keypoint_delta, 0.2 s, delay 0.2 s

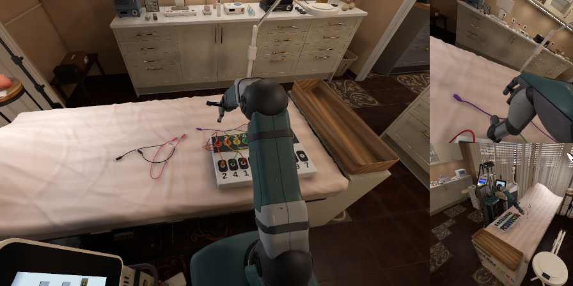R 24 654 755, -24 97 4, 17 0 98, 35, tips 15 12 111, 15 82 112, 6 44 74. Base. Head -12 49. Camera 798, 0 75 66, 100 0 0

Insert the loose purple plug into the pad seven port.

R419519519485496495483495505t499501501i500501500m500500500 B500500500
